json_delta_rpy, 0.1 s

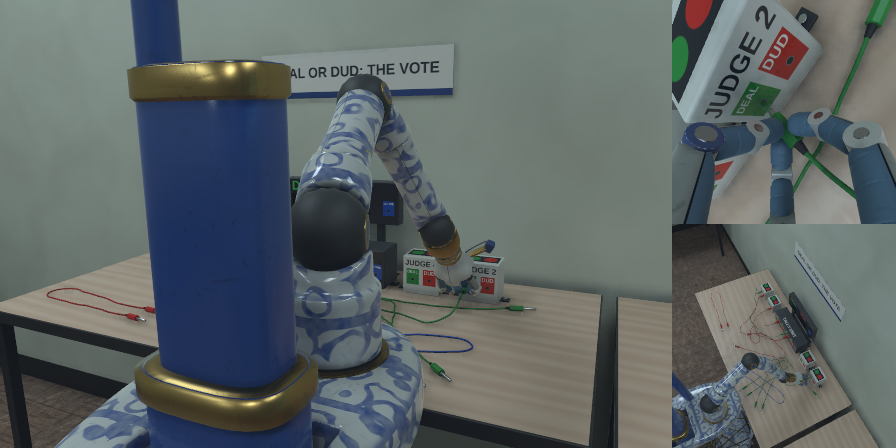R 700 -32 48, 70 -8 -71, -72 -6 -69, 7, tips 0 -9 142, 12 5 144, -12 4 143. Base. Camera -570 -325 489, 87 44 -21, 44 -90 -2

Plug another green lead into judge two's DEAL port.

{"arm": {"position": {"x": 1.0, "y": -0.6, "z": 0.5}, "rotation": {"roll": 4.3, "pitch": 0.2, "yaw": -0.1}, "grip": 0.00, "thumb": {"thumb_x": 0.0, "thumb_y": -1.2, "thumb_z": 0.9}}}
